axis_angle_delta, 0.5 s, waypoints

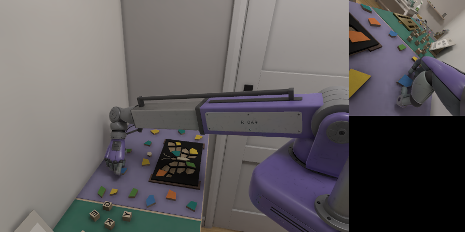R 615 322 6, 0 0 -100, -75 66 0, 21, tips 17 20 105, 17 76 105, 6 36 87, -8 31 78, -18 32 70. Base. Camera -56 634 650, 66 -58 -47, -65 -76 2

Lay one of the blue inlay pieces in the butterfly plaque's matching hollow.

position: 0.0 0.0 -0.4; rotation: -0.03 0.03 -1.00 1.0; gripper: 1.1; thumb: 0.1 0.8 -0.1; index: 0.1 -0.8 0.0; middle: 0.0 0.0 0.0; ring: 0.0 -0.1 -0.1; little: 0.0 0.0 0.1
base: 0.0 0.0 0.0
